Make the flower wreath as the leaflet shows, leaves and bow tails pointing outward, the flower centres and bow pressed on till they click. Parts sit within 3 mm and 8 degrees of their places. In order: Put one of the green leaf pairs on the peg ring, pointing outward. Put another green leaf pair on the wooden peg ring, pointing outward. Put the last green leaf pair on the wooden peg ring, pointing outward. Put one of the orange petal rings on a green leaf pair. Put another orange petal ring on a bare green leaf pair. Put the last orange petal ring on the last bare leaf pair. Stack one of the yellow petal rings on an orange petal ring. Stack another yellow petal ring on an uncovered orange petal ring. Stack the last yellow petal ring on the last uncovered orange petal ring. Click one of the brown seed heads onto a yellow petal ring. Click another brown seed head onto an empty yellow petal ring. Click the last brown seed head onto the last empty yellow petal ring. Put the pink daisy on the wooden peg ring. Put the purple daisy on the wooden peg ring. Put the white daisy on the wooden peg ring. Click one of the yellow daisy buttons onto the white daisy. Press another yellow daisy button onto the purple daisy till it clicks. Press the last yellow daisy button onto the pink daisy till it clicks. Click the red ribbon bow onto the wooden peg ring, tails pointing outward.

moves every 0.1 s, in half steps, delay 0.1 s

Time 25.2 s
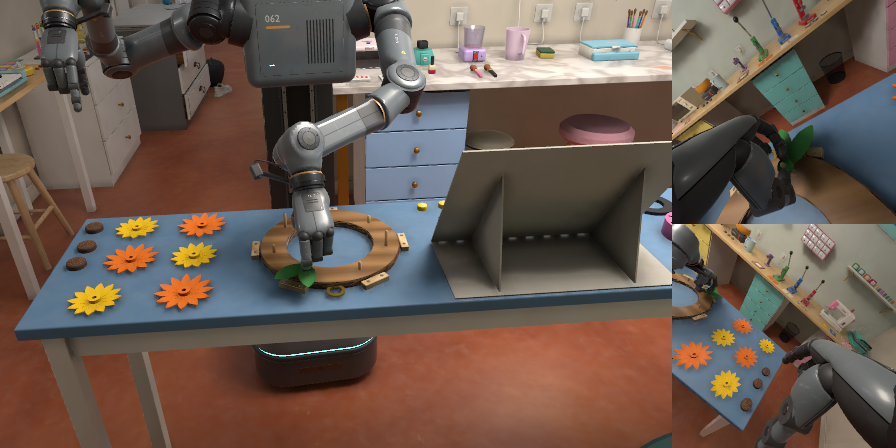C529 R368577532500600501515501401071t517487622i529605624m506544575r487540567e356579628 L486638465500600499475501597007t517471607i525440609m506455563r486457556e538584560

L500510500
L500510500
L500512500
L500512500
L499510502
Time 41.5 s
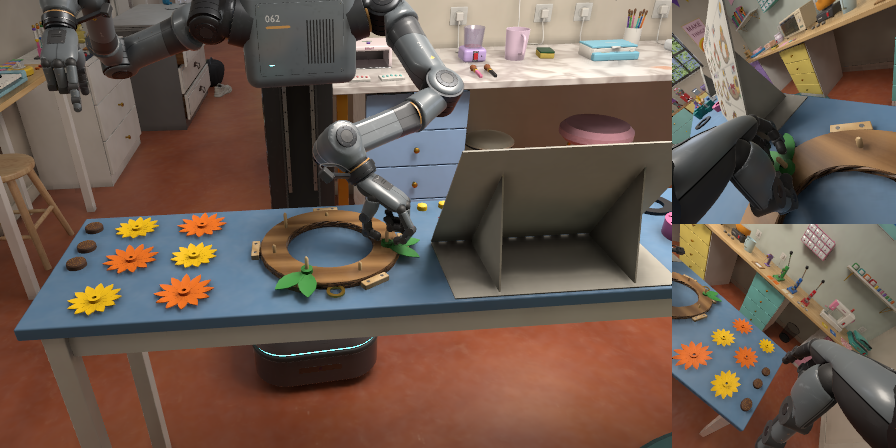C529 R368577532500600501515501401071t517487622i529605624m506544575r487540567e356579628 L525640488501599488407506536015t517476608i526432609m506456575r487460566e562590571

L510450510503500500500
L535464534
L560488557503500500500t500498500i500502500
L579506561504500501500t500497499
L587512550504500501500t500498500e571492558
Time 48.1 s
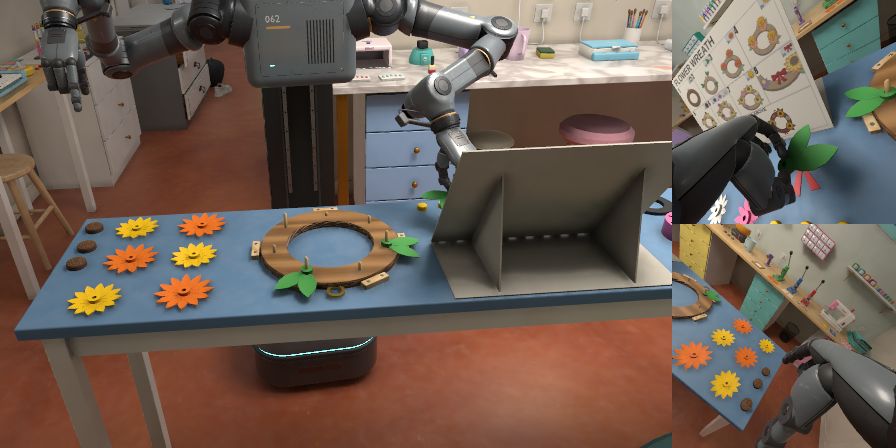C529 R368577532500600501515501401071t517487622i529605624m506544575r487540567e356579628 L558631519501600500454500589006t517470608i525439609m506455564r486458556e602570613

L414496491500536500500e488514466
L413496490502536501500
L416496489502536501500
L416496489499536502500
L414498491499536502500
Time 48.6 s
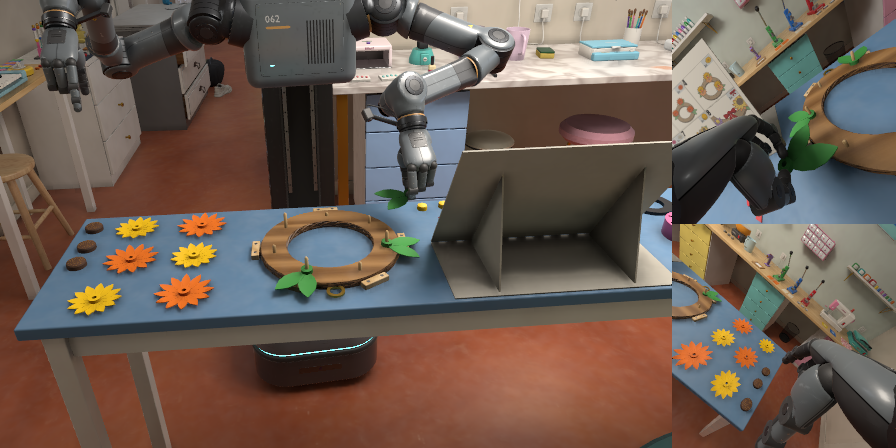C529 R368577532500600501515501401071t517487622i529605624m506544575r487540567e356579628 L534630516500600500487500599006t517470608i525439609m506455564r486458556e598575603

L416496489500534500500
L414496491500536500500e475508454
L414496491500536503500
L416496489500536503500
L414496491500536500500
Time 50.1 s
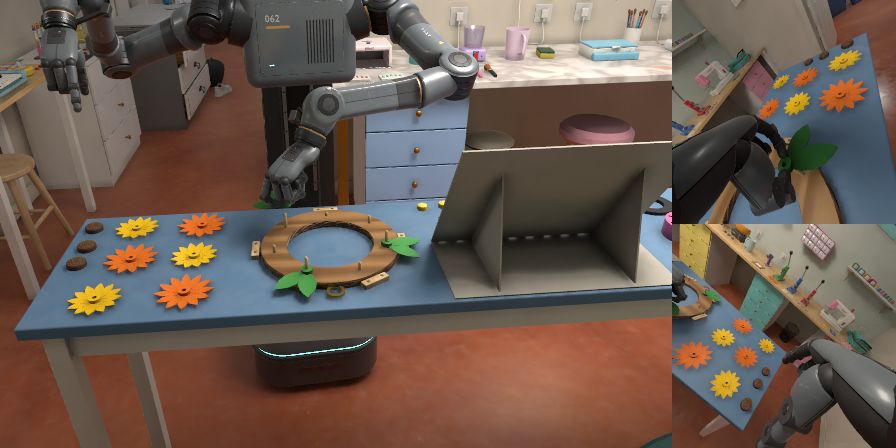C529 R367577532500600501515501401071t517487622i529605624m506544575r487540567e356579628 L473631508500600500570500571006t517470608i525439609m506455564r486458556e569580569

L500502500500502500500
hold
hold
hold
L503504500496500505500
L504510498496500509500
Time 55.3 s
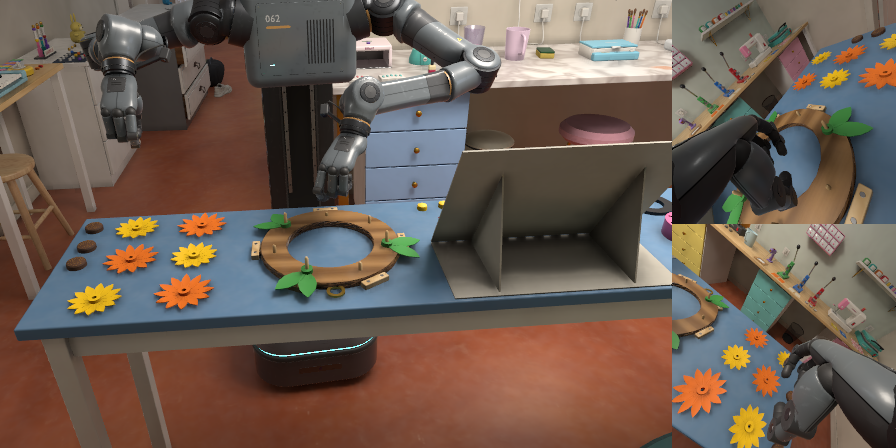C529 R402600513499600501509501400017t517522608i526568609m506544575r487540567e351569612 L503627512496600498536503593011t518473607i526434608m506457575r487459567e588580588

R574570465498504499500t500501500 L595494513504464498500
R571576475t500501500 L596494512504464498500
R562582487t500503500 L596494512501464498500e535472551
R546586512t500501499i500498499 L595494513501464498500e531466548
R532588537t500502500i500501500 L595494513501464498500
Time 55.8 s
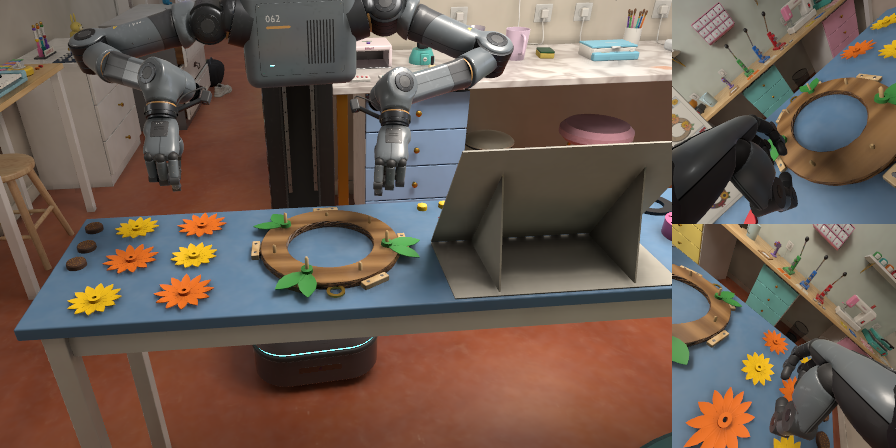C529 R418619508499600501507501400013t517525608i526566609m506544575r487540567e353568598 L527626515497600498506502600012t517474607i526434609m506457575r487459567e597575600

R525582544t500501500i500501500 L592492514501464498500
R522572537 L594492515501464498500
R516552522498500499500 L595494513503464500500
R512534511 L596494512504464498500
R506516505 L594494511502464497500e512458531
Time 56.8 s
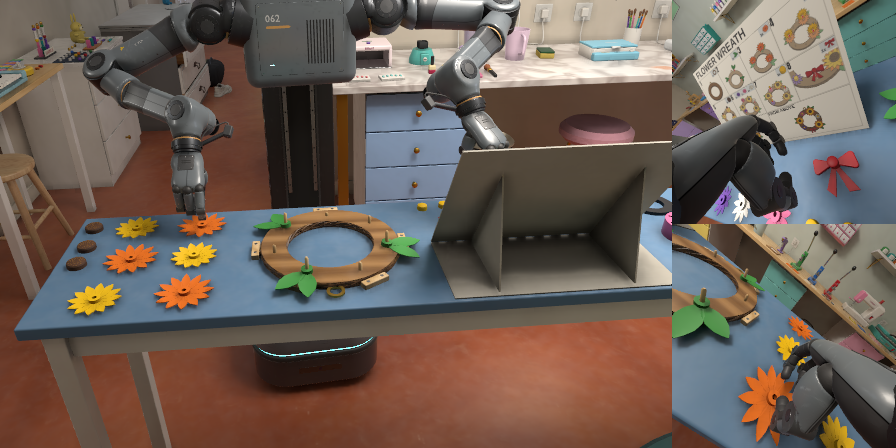C529 R424639517500600500506500400012t517526608i526566609m506544575r487540567e356582603 L581623523499600500439500579012t517474607i526434609m506457575r487459567e605555623

L547514507501480498500
L525516504501488498500
hold
hold
hold
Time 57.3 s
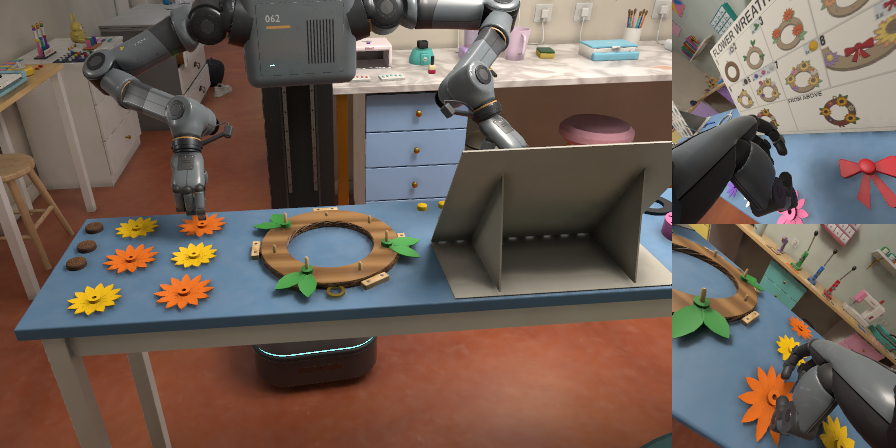C529 R424639517500600500506500400012t517526608i526566609m506544575r487540567e356582603 L588626524500600501431500572012t517474607i526434609m506457575r487459567e605555623

R497506500
R497514500
R497520500
R496524502 L500500500
R497522500
R500520500
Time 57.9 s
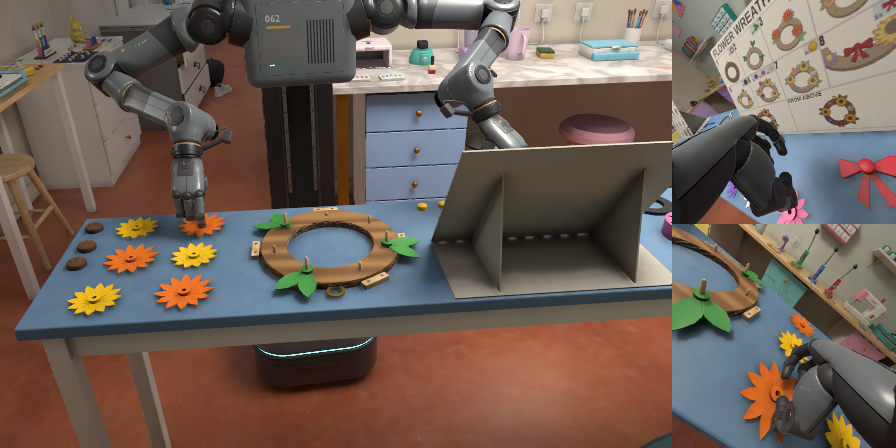C529 R423644517500600500506500400012t517526608i526566609m506544575r487540567e357584605 L588626524500600501431500572012t517474607i526434609m506457575r487459567e605555623

R500516500
R500512500
hold
hold
Rt500502500i500497500
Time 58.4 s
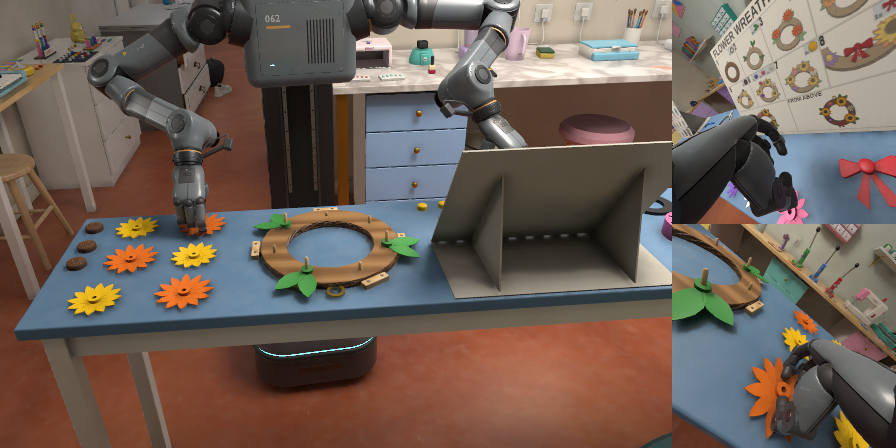C529 R423647517500600500507500400012t517527607i526566609m506544575r487540567e358586605 L588626524500600501431500572012t517474607i526434609m506457575r487459567e605555623

Rt500504500i500495500
hold
Rt500499500i500495500
Rt500499500i500499500
Rt501502499i500497498m500500498r500500498
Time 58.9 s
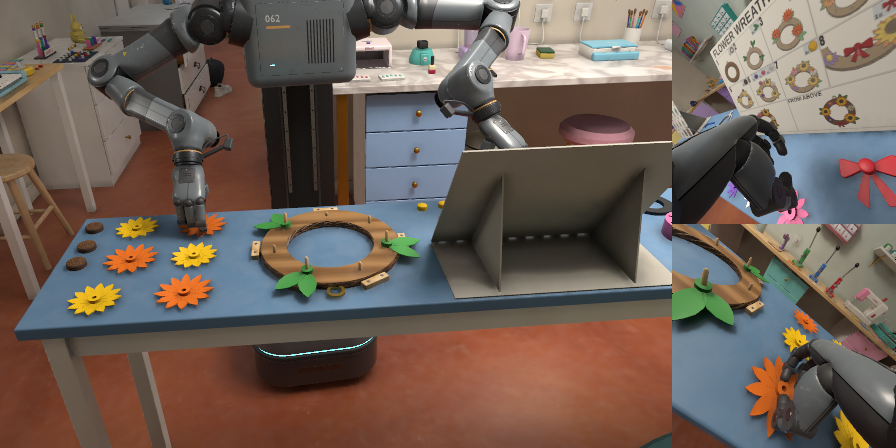C529 R423647517500600500507500400008t517528607i525561609m506544575r487540567e358586605 L588626524500600501431500572012t517474607i526434609m506457575r487459567e605555623

Rt501507498i500495497m500500497r500500497 L500500500
Rt501508498i500494497m500500497r500500497
Rt501508498i500492497m500500497r500500497
Rm500500497r500500497
Rt501508497m500500497r500500497
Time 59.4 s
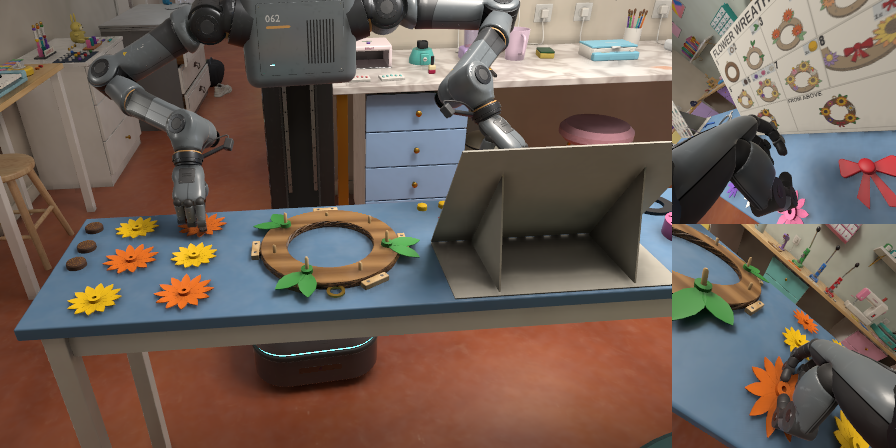C529 R423647517500600500506500400007t517529607i525561609m506544571r487540563e358586605 L588626524500600501431500572012t517474607i526434609m506457575r487459567e605555623

Rm500500497r500500497
hold
Rm500500497r500501497
R502492501
R508482499m500500497
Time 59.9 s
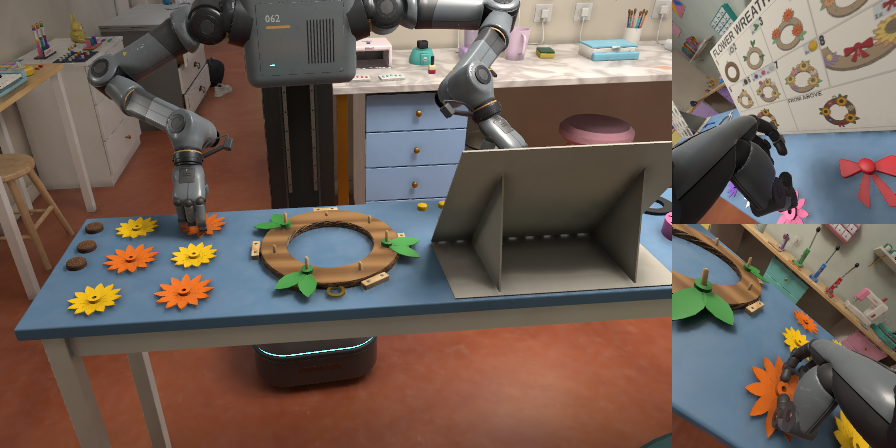C529 R423647517500600500506500400007t517529607i525561609m506544566r487541558e358586605 L588626524500600501431500572012t517474607i526434609m506457575r487459567e605555623

R528468493m500501498r500501499e504500475
R553458489e514514458
R574460485
R588462483
R593464482
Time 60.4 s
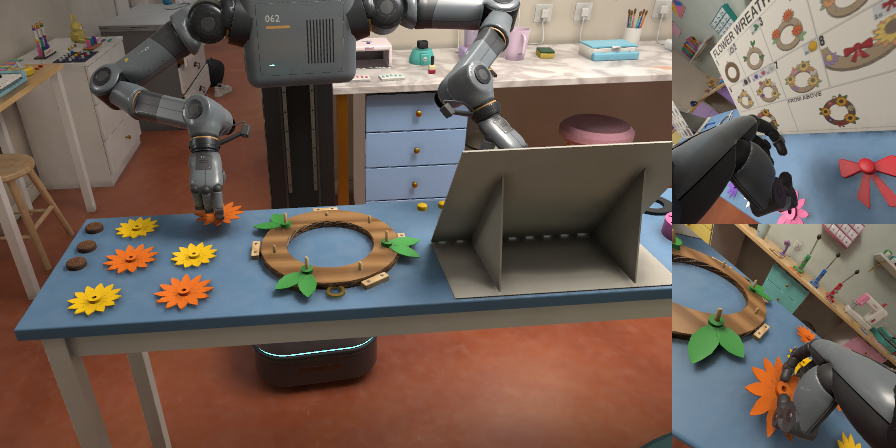C529 R436638514500600500506500400007t517529607i525561609m506545564r487542557e361589597 L588626524500600501431500572012t517474607i526434609m506457575r487459567e605555623

R593466482
R593466482
R593468482e569524427
R586476485e566516435
R570488487
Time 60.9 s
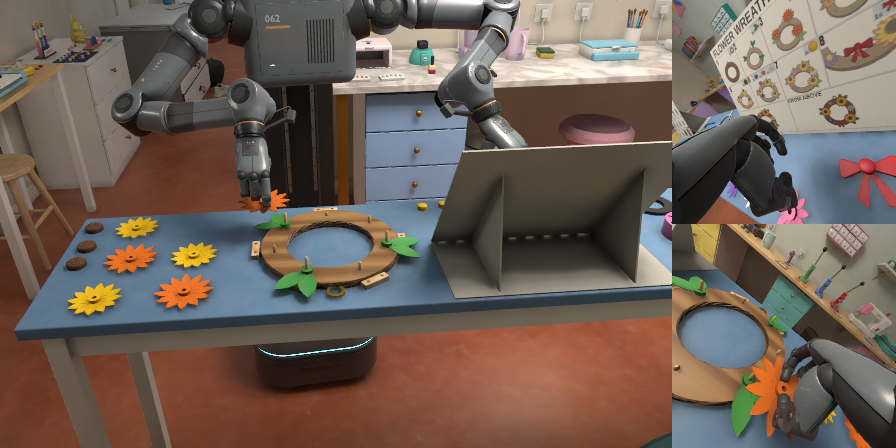C529 R464628509500600500506500400007t517529607i525561609m506545564r486542557e383601573 L588626524500600501431500572012t517474607i526434609m506457575r487459567e605555623

R546502492
R521512496
R506512499
hold
hold
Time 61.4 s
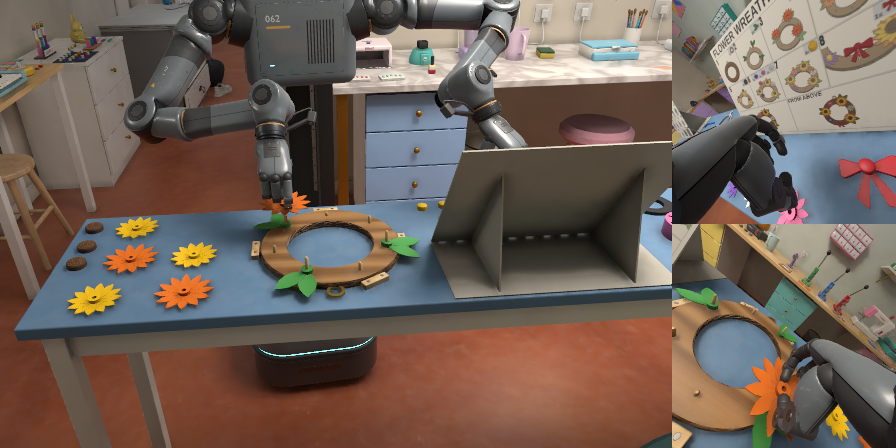C529 R471630508500600500507500400007t517529607i525561609m506545564r486542557e389602570 L588626524500600501431500572012t517474607i526434609m506457575r487459567e605555623

hold
R500502500
R500506497
R498510496
R497510498500502500500
R498510499i499491495m500500499r500501500
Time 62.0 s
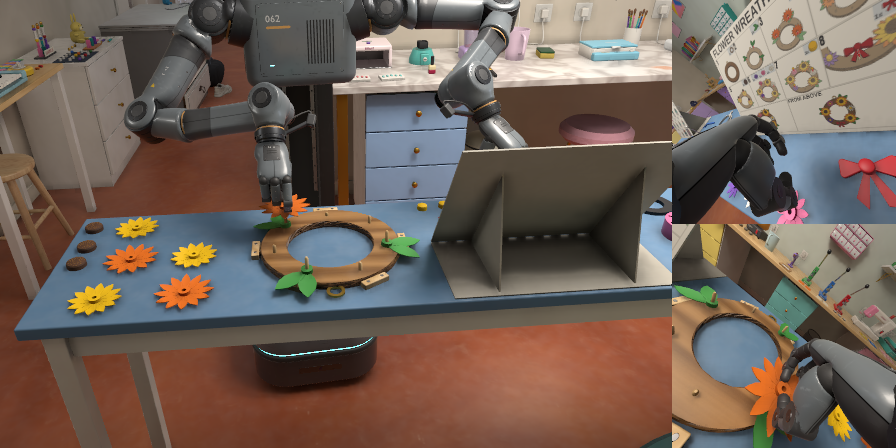C529 R470631508500600500506500400007t517529607i525561609m506545564r486542557e389603570 L588626524500600501431500572012t517474607i526434609m506457575r487459567e605555623

R500510500
R500510500
R500510500
R500510500
R500510500
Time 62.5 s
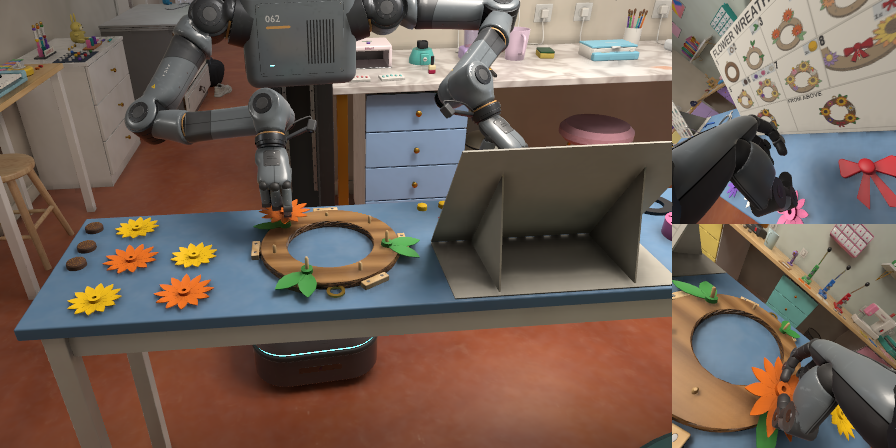C529 R470635507500600500506500400007t517529607i525561609m506545563r486543557e389604571 L588626524500600501431500572012t517474607i526434609m506457575r487459567e605555623

R500510500
R498510499
R498510499
R500510500
R500508500
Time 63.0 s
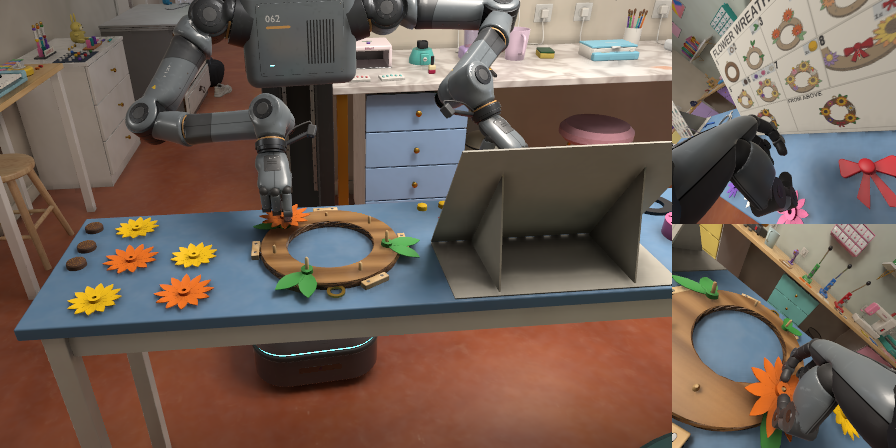C529 R470637507500600500506500400007t517529607i525561609m506545563r486543557e389604572 L588626524500600501431500572012t517474607i526434609m506457575r487459567e605555623

R500508500
R500510500
R500510500
R500508500
R500506500
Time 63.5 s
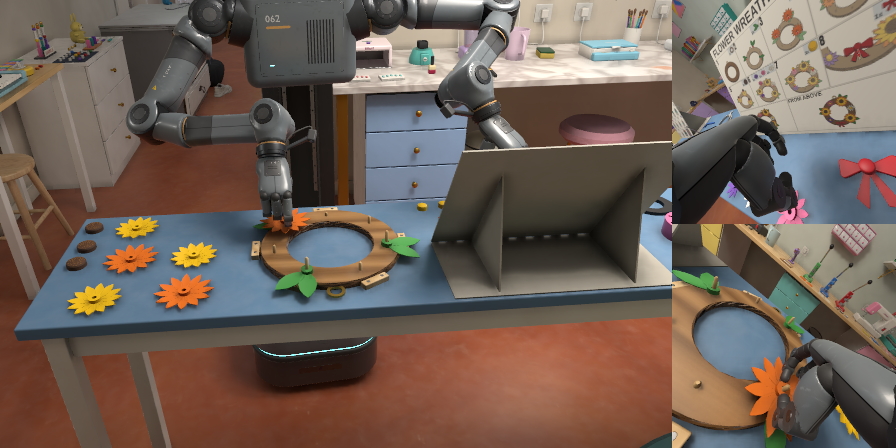C529 R470640507500600500506500400007t517529607i525561609m506545563r486543557e389605573 L588626524500600501431500572012t517474607i526434609m506457575r487459567e605555623

R499504502t501505498i500494496
R499502502t500502500i500498499
Rt500499500i500501500
Rt500498500i500502500
Rt500498500i500502500
Rt500497500i500503500
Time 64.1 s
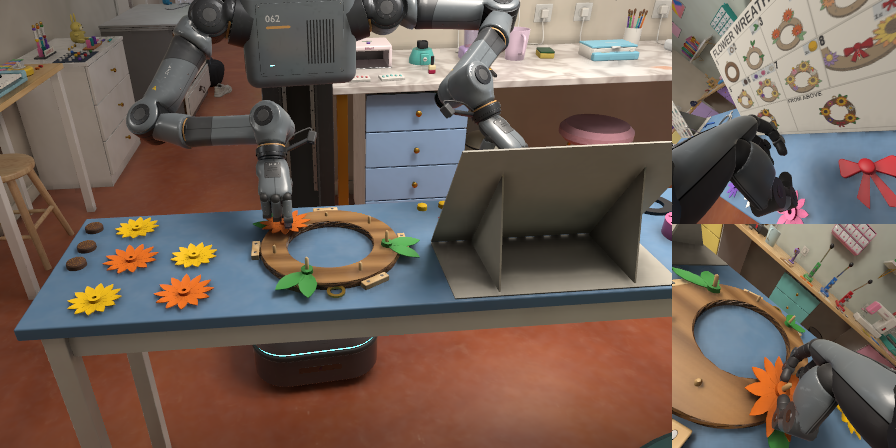C529 R470640507500600500506500400010t517527607i525563609m506545563r486543557e388605573 L588626524500600501431500572012t517474607i526434609m506457575r487459567e605555623

Rt500496500i500506500m500499503r500499503
Rt500498500m500500506r500498506
Ri500503500m500500506r500498507
Rm500500506r500498506
Rm500500505r500499504
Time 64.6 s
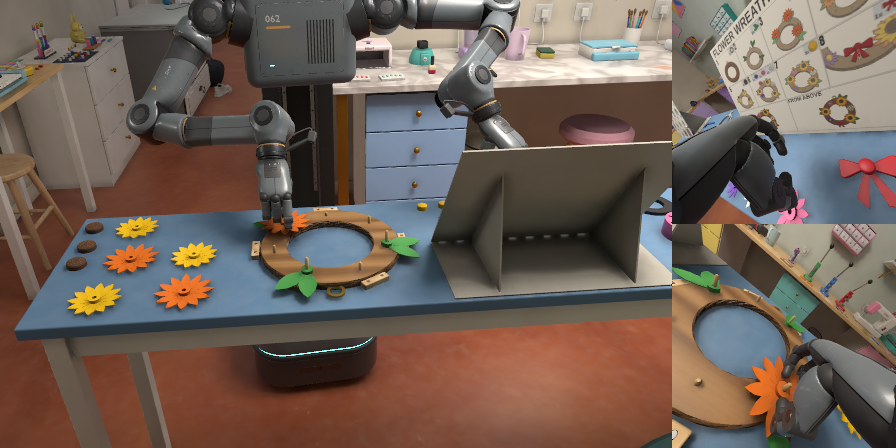C529 R470640507500600500506500400015t517525607i526568609m506544570r487541564e388605573 L588626524500600501431500572012t517474607i526434609m506457575r487459567e605555623

R500496500m500500505
R500492500
hold
R500498500
hold
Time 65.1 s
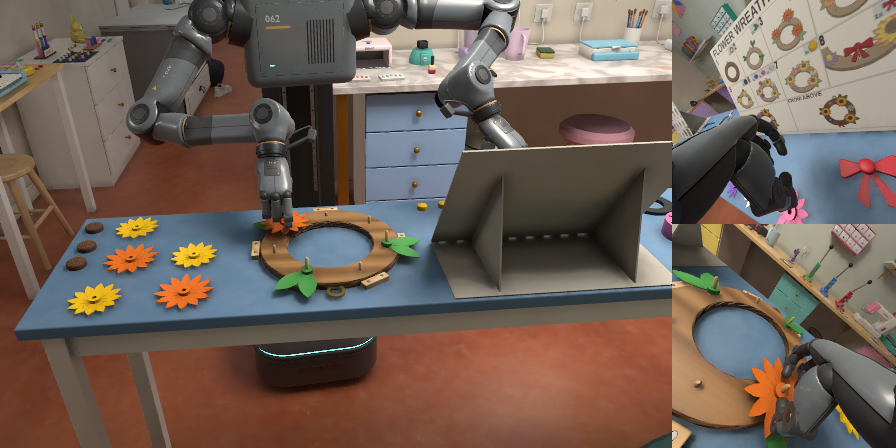C529 R470639507500600500506500400015t517525607i526568609m506544575r487540566e389605573 L588626524500600501431500572012t517474607i526434609m506457575r487459567e605555623

hold
R500490500
R498480499
R486466495e489484492
R469458492
R440468483
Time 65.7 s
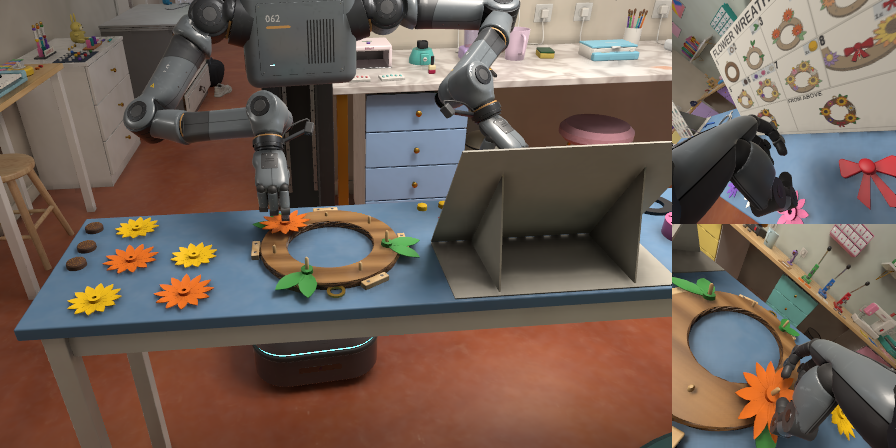C529 R468634506500600500506500400015t517525607i526568609m506544575r487540566e388603572 L588626524500600501431500572012t517474607i526434609m506457575r487459567e605555623

R416486475t501502500i500498500
R404498471i500497499
R403504470i500498500
R403506470t500502499i500498499e444462535
R404506471t499500500i500501500e449460535
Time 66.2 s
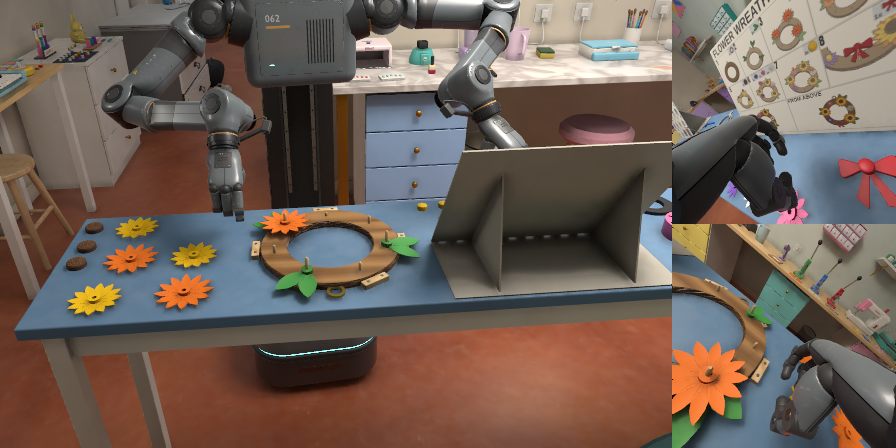C529 R442632499500600500506500400012t518527607i526566609m506544575r487540566e370593581 L588626524500600501431500572012t517474607i526434609m506457575r487459567e605555623

R404506471i500501500e458462533
R404506471499498502500t500499501
R404506471
R404506471
R404506471
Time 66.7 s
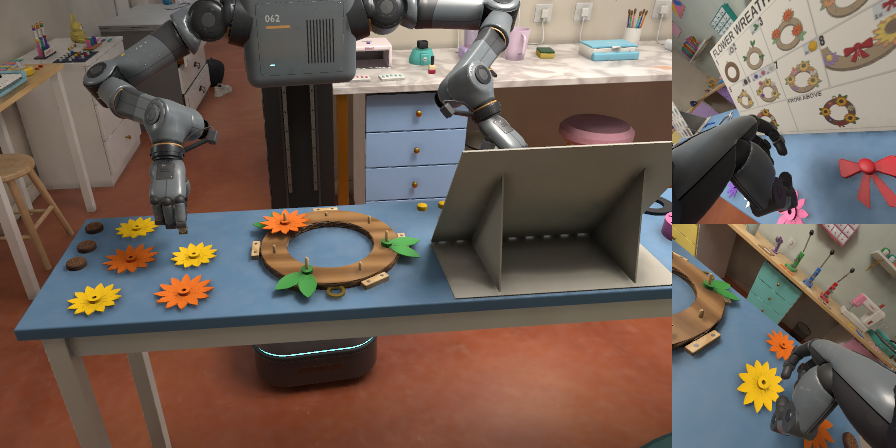C529 R416633490500600500507500400012t517526608i526566609m506544575r487540566e361583589 L588626524500600501431500572012t517474607i526434609m506457575r487459567e605555623

R406508472
R416514475
R431520479
R455522487
R479520494
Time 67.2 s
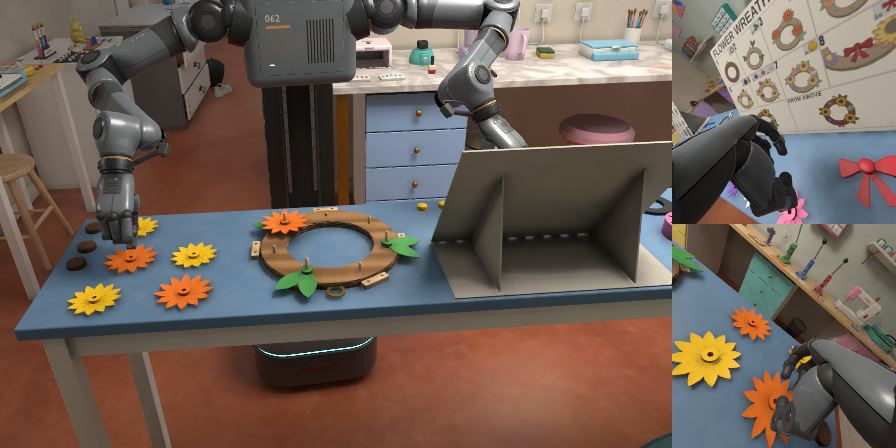C529 R396637484500600500507500400012t517526608i526566609m506544575r487540566e358579591 L588626524500600501431500572012t517474607i526434609m506457575r487459567e605555623

R494512498
hold
hold
hold
R499508502
R499514502
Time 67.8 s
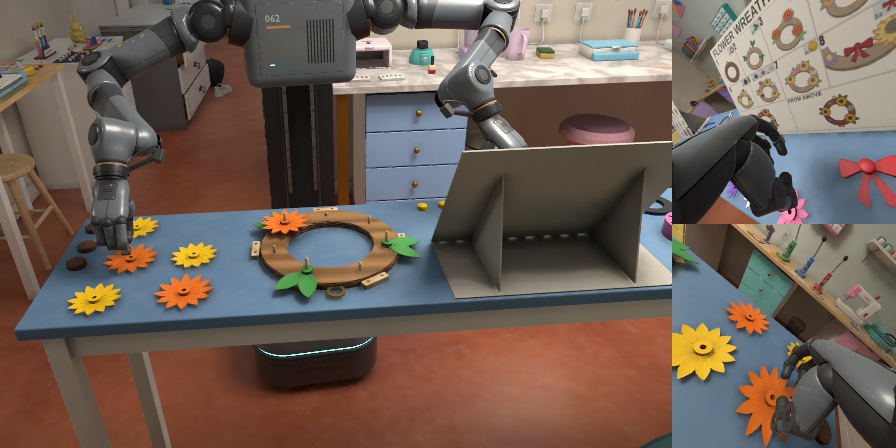C529 R394639484500600500507500400012t517526608i526566609m506544575r487540566e358580591 L588626524500600501431500572012t517474607i526434609m506457575r487459567e605555623

R500520503
R502524501
R500524500
R500518500
R500514500
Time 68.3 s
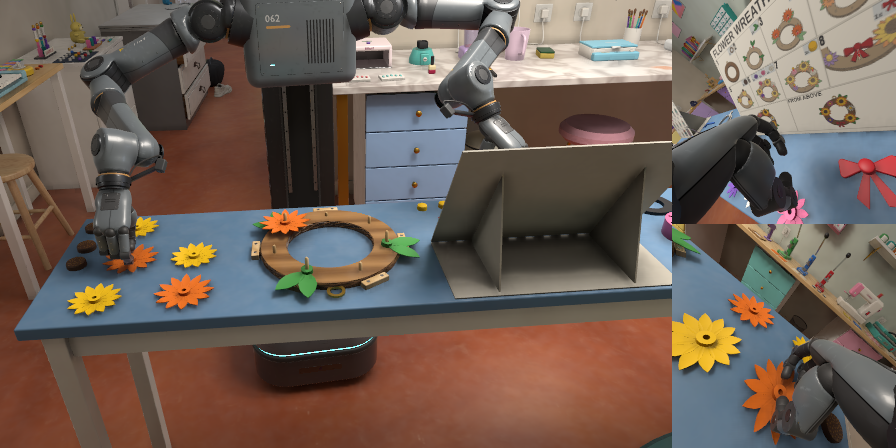C529 R394645484500600500507500400012t517526608i526566609m506544575r487540566e359583591 L588626524500600501431500572012t517474607i526434609m506457575r487459567e605555623

R500512500
R500506500
hold
Rt500503500i500498500
Rt500505500i500496500
Rt500503500i500496500
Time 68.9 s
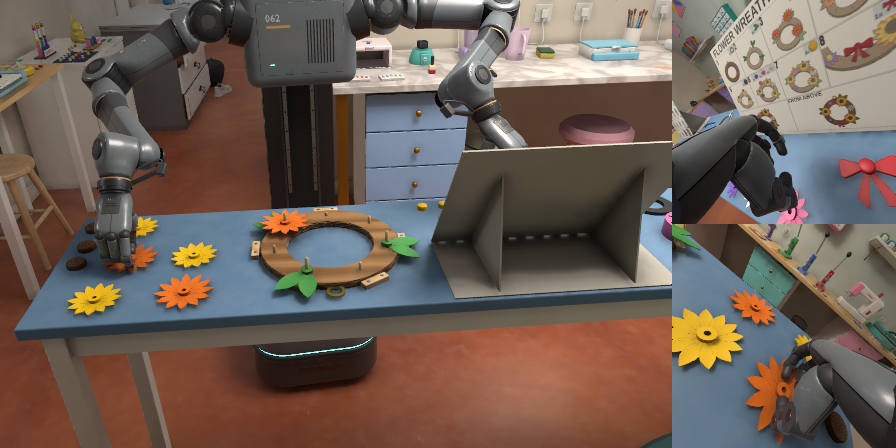C529 R394646484500600500507500400011t517528608i526565608m506544575r487540566e360584591 L588626524500600501431500572012t517474607i526434609m506457575r487459567e605555623

Rt500498500i500496500
Rt500499500i500499500
Rt501503498i500497498m500500498r500500499
Rt501507497i500495497m500500497r500500497
Rt501507497i500494497m500500497
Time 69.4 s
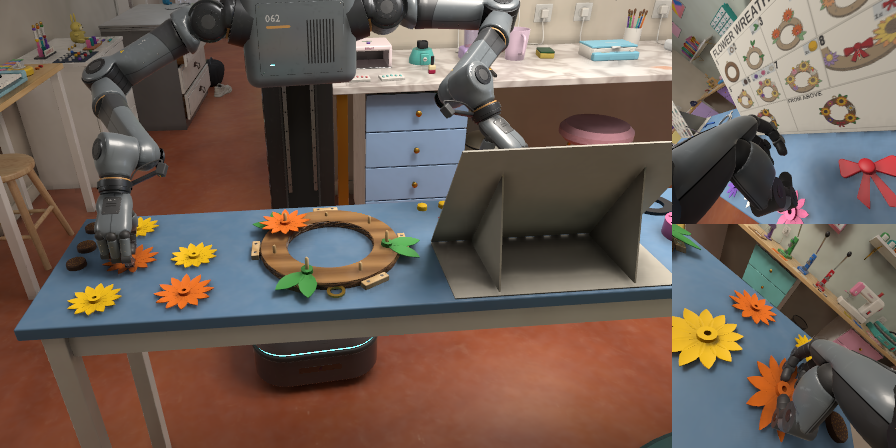C529 R394647484500600500507500400007t517529606i525562608m506544573r487540565e360584591 L588626524500600501431500572012t517474607i526434609m506457575r487459567e605555623

Rt501505499i500495499m500500497r500500497
Rt501503500i500498500m500500497r500500497
Rm500500497
Ri500497498m500500497r500500497
Ri500497499m500500497
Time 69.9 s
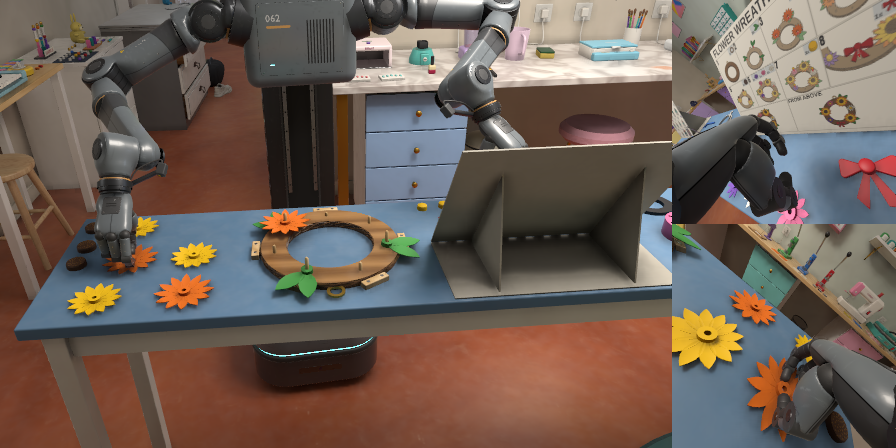C529 R394647484500600500507500400007t517530607i525562609m506544569r487540561e360584591 L588626524500600501431500572012t517474607i526434609m506457575r487459567e605555623

Rr500501499
R500494500
R503482500m500500501r500501501
R512464497500498500500t501504499i500496499
R530450493i500496498r500501500
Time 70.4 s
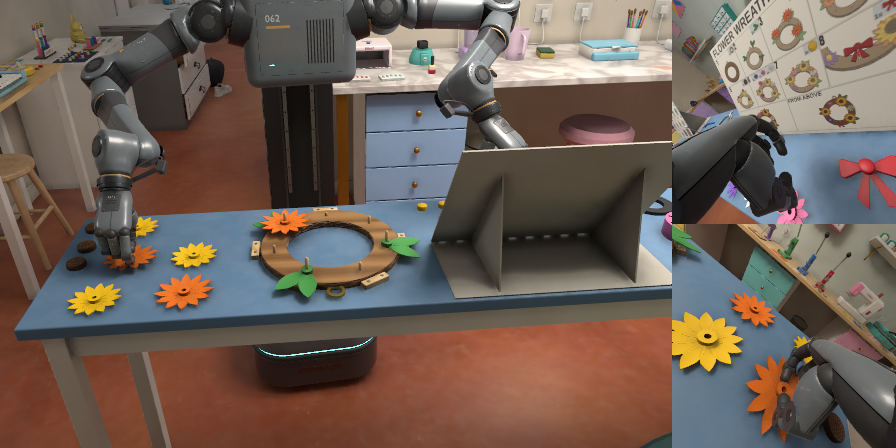C529 R395644484500600500507500400006t517530607i525561609m506544567r487541560e360583591 L588626524500600501431500572012t517474607i526434609m506457575r487459567e605555623

R560456487500496500500t501505499i500495498m500500498r500501498e507494470
R584468481500494500500m500500497
R597478477500494500500t501506498r500501498
R597484477500496500500i500495498m500501498
R598486479500496500500r500500499
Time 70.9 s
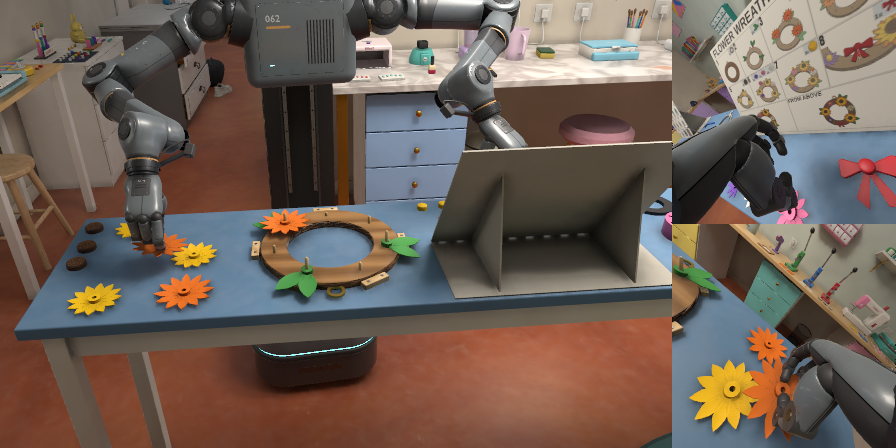C529 R417635479500600500511500401006t517530608i525561609m506545564r486543558e366586580 L588626524500600501431500572012t517474607i526434609m506457575r487459567e605555623

R600486480500494500500t501507497i500494497r500500499
R598488479498494499500i499493497
R597488477498494499500
R598488479500494500500
R597486480500496500500t501508497e561504448
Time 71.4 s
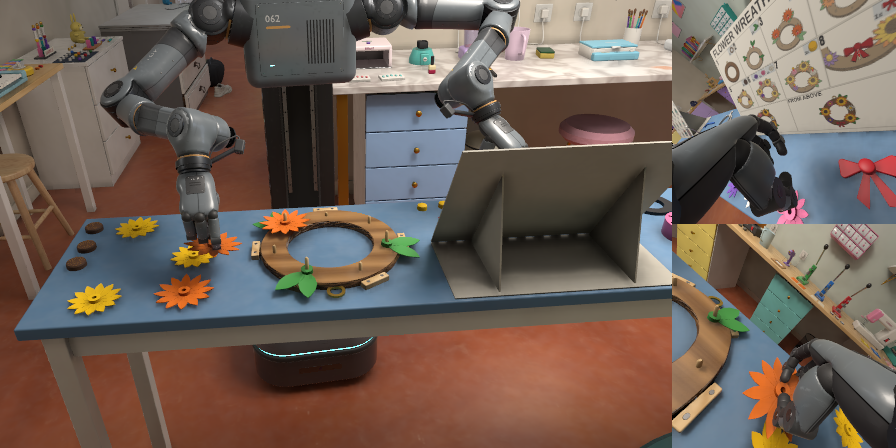C529 R445631473500600500517500401006t517530608i525561609m506545564r486543557e381592565 L588626524500600501431500572012t517474607i526434609m506457575r487459567e605555623

R597486480498496499500e561500451
R597488477498494499500i499493496
R597490477500494500500
R596490479500494500500t502509496i500492495
R588498483
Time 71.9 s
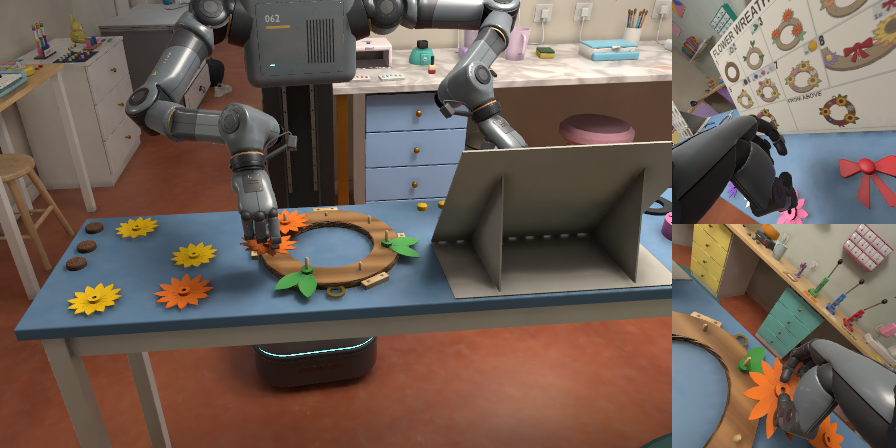C529 R469629468500600501521501402006t517531608i525561609m506545564r486543557e397592555 L588626524500600501431500572012t517474607i526434609m506457575r487459567e605555623

R574504485497496500500
R547510490
R524514495498498499500
R507510498
R500504500
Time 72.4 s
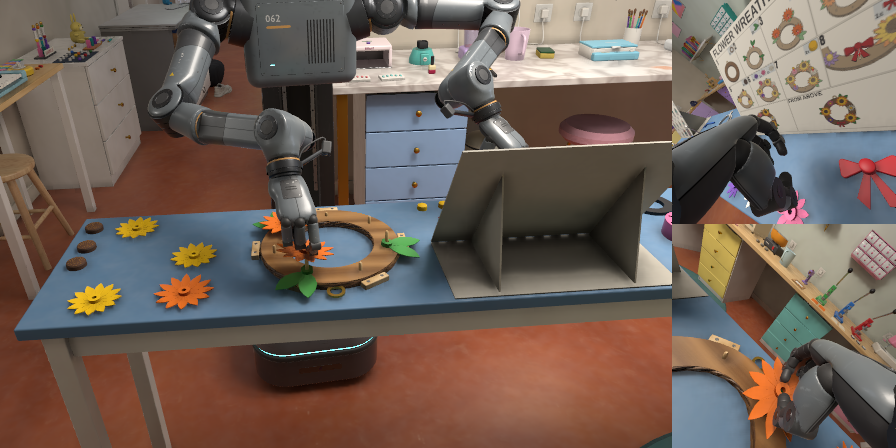C529 R484631465500600500524500403006t517531608i525561609m506545564r486543557e411591549 L588626524500600501431500572012t517474607i526434609m506457575r487459567e605555623

hold
hold
R500500500501502498500
R500502500505514494500
R498502499509524492500
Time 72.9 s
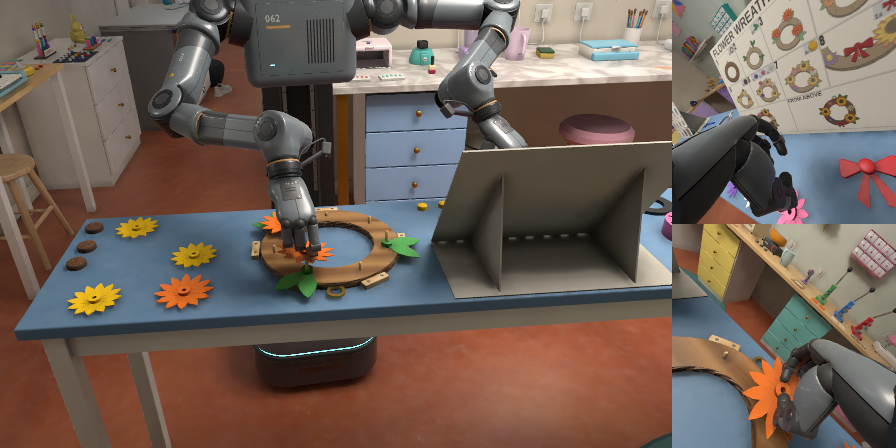C529 R484631465501600501522500402006t517531608i525561609m506545564r486543557e411592550 L588626524500600501431500572012t517474607i526434609m506457575r487459567e605555623

R500502497509524492500
R501504498506520492500
R500504500505516494500
R497504500504510495500
R500504500501504498500
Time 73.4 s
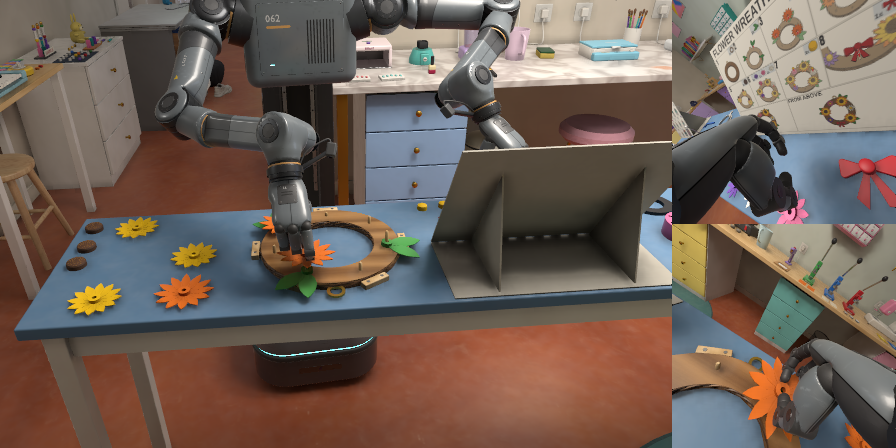C529 R484632465510599506502506400006t517531608i525561609m506545564r486543557e414593550 L588626524500600501431500572012t517474607i526434609m506457575r487459567e605555623

R500504500
R502506501
R502508501
R500510500
R500510500e497498498
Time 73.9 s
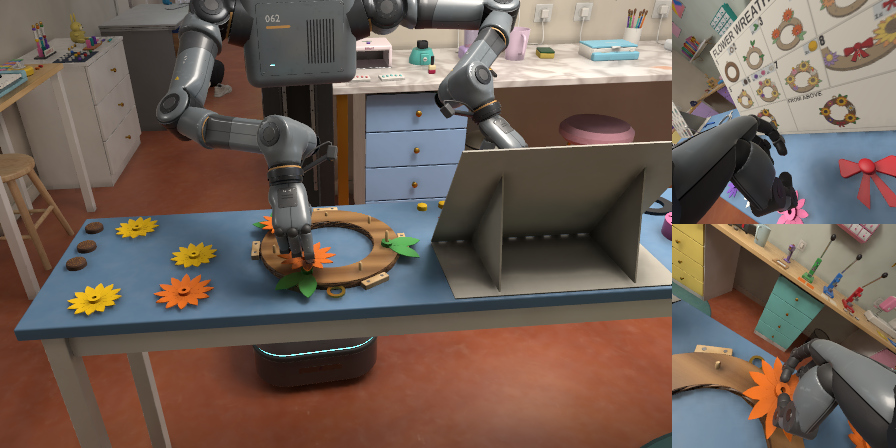C529 R484634465509599506502506400006t517531608i525561609m506545564r486543557e415594550 L588626524500600501431500572012t517474607i526434609m506457575r487459567e605555623

R500510500
R498508499
R500508500
R500508500
R500508500
